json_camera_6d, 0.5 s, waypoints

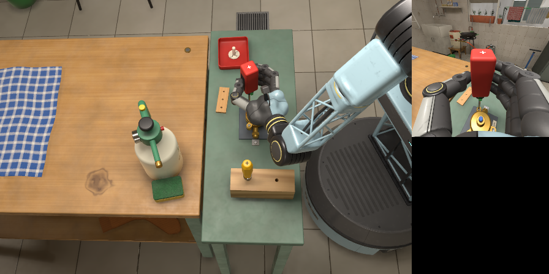R 129 -167 1296, -31 -71 63, 94 -34 8, 36, tips 0 -29 174, 30 30 178, 0 30 179, -30 31 179. Camera 1315, -9 -44 -89
{"arm": {"position": [0.129, -0.167, 1.296], "rotation": [-0.154, -0.616, -0.772, 0.937, -0.339, 0.083], "gripper": 0.036, "thumb": [0.000, -0.029, 0.174], "index": [0.030, 0.030, 0.178], "middle": [0.000, 0.030, 0.179], "ring": [-0.030, 0.031, 0.179]}}

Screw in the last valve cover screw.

{"arm": {"position": [0.150, -0.173, 1.271], "rotation": [-0.155, -0.622, -0.767, 0.940, -0.332, 0.080], "gripper": 0.021, "thumb": [0.000, -0.005, 0.165], "index": [0.030, 0.014, 0.173], "middle": [0.000, 0.014, 0.174], "ring": [-0.030, 0.014, 0.174]}}
